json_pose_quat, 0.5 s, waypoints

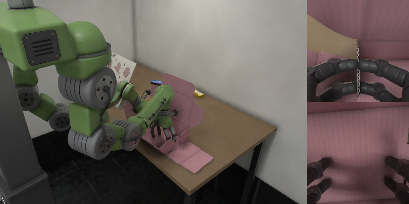R 504 -85 797, 0 0 -100, -10 -99 0, 79, tips 18 -48 147, 18 48 147, -18 50 147, -18 -52 146. L 568 65 842, 61 -5 -79, -9 -100 0, 0, tips 19 7 130, 18 -7 131, -18 -6 132, -18 8 133. Base. Camera -217 -720 1541, 63 61 -49, 70 -72 0
{"right": {"position": [0.504, -0.085, 0.797], "rotation": [0.002, 0.999, -0.051, 0.003], "gripper": 0.079, "thumb": [0.018, -0.048, 0.147], "index": [0.018, 0.048, 0.147], "middle": [-0.018, 0.050, 0.147], "ring": [-0.018, -0.052, 0.146]}, "left": {"position": [0.568, 0.065, 0.842], "rotation": [0.015, 0.946, -0.041, 0.321], "gripper": 0.000, "thumb": [0.019, 0.007, 0.130], "index": [0.018, -0.007, 0.131], "middle": [-0.018, -0.006, 0.132], "ring": [-0.018, 0.008, 0.133]}, "base": [0.000, 0.000, 0.000]}

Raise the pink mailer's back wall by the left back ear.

{"right": {"position": [0.502, -0.090, 0.805], "rotation": [-0.001, 0.999, -0.053, 0.003], "gripper": 0.077, "thumb": [0.018, -0.046, 0.147], "index": [0.018, 0.045, 0.147], "middle": [-0.018, 0.046, 0.149], "ring": [-0.018, -0.051, 0.148]}, "left": {"position": [0.555, 0.066, 0.840], "rotation": [0.006, 0.949, -0.027, 0.314], "gripper": 0.001, "thumb": [0.018, -0.005, 0.120], "index": [0.018, 0.016, 0.114], "middle": [-0.018, 0.016, 0.113], "ring": [-0.018, -0.015, 0.113]}, "base": [0.000, -0.001, 0.000]}
